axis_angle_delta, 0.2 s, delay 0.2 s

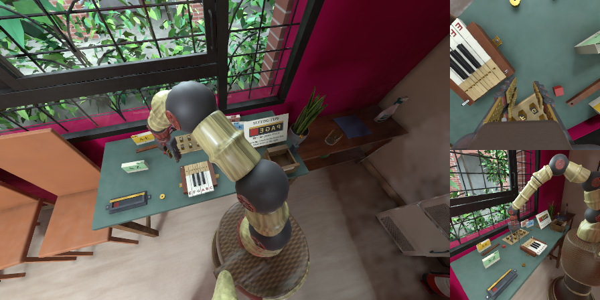R 595 187 98, -1 0 -100, 74 67 -1, 40. Base. Camera 40 160 905, 47 -26 -84, -48 -88 0

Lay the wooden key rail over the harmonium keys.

position: 11.1 5.2 -0.9; rotation: 0.00 -0.03 -1.00 23.9
base: 0.0 0.0 0.0
